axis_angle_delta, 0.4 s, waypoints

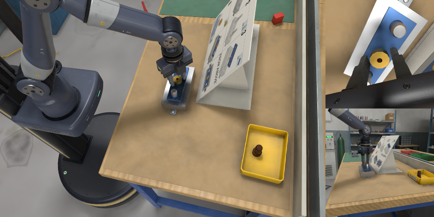R 508 139 933, 0 0 -100, 71 71 0, 39. Base. Camera 694 -374 1678, -24 45 -86, 96 24 -15

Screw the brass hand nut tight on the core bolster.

position: 0.0 0.0 0.0; rotation: 0.00 0.01 1.00 55.4
base: 0.0 0.0 0.0
